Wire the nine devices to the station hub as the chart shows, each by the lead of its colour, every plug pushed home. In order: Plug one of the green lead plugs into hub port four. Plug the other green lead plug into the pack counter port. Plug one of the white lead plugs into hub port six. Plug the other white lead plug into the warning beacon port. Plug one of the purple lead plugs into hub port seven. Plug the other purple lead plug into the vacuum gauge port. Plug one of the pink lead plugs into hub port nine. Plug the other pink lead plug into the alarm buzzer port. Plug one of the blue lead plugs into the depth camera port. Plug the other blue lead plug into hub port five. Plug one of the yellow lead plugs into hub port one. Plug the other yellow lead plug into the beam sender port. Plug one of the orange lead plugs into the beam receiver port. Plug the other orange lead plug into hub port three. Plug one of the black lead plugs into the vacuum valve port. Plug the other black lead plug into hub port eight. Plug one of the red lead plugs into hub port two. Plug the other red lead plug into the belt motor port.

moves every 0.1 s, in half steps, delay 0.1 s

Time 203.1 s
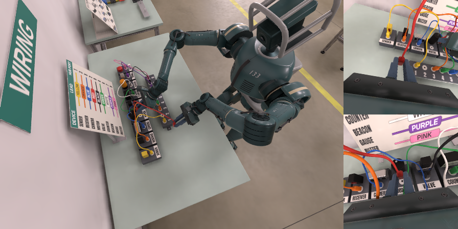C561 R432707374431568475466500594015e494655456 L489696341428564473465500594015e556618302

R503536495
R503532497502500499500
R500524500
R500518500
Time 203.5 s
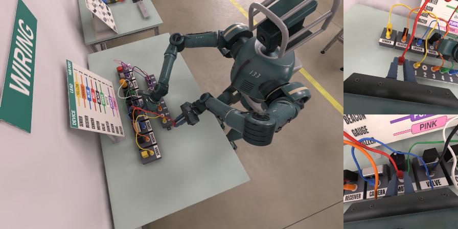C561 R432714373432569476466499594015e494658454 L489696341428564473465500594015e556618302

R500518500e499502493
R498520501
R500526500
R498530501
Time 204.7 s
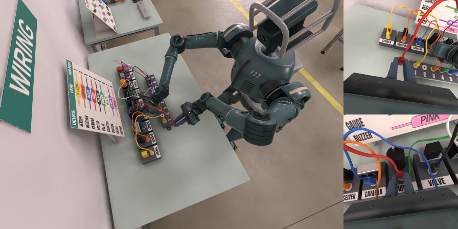C561 R433718373431568475466500594015e494660454 L489696342428564473465500594015e556618302

hold
R498514501
R498506501
R498502501
R500502500500500497515
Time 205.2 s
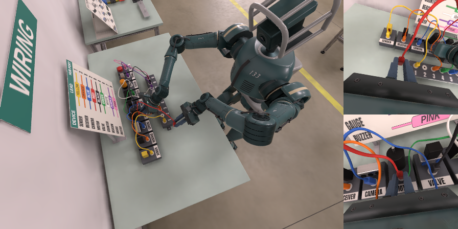C561 R432718373432569475465500594015e494659454 L489696342428564473465500594015e556618302

hold
hold
R500498500
R503496500
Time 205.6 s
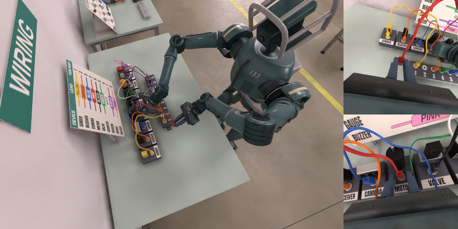C561 R432718373432569475465500594030e494659454 L489696342428564473465500594015e556618302

R516482507
R533464514
R551446520
R563436522
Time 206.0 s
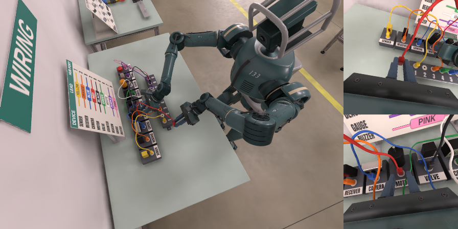C561 R441709376432569475465500594030e494655459 L489696342428564474465500594015e556618302

R573436527e506460545
R578444531e508462543
R585456533e508472535
R591466536e509478539
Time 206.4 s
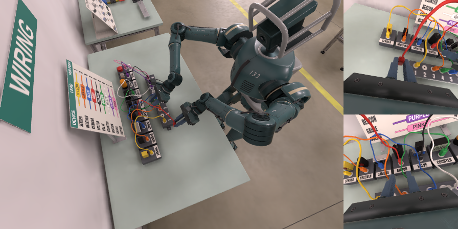C561 R459698382432569475465500594030e495648469 L489696342428564474465500594015e556618302

R586474543502500499500e511484538 L496502508
R574482550e514488541 L493504519
R550486565 L482506541
R523494583 L471510561e460512555
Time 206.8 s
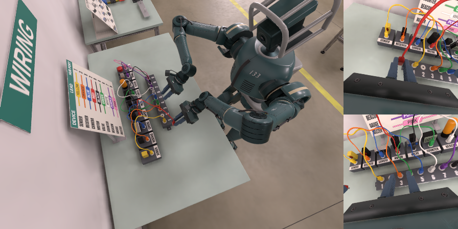C561 R473694395432569475465500594030e499645479 L486697348428564473465500594015e552619305

R500500597 L462512582e450516574
R487504600 L457514591e451524578
R486504588 L454522578e456534572
R490502572 L453528558e465536558
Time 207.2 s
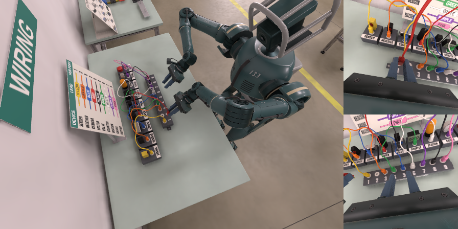C561 R471694415432569475465500594030e511647501 L476701365428564473465501594015e542624322

R493500545 L453530532501502502500e477532538
R495502522 L461528509
L477518498
R498500501
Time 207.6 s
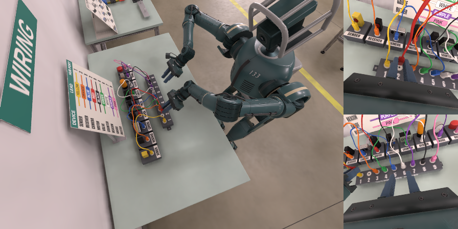C561 R470694419432569475465500594030e516648507 L469706367428564474466500594015e538630327

hold
hold
hold
hold
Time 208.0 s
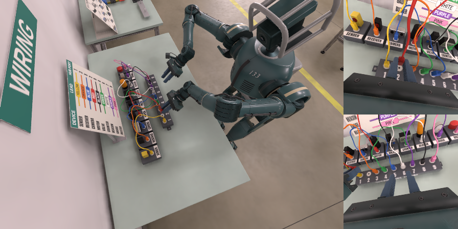C561 R470694419432569475465500594030e516648507 L469706368428564474466500594015e538630327

hold
hold
hold
hold
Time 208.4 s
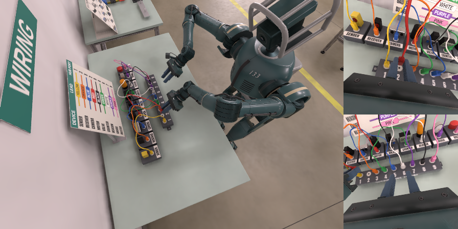C561 R470694419432569475465500594030e516648507 L469706367428564474466500594015e538630327

hold
L500512503
L498526507499500498500
L496536508
L498536507499500498500
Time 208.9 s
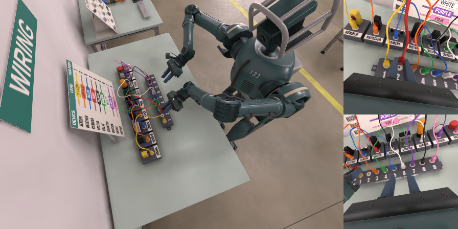C561 R470694419432569475465500594030e516648507 L469709368428564473466501594015e537633329

L500530503
L500522503
L500520503
L500518500
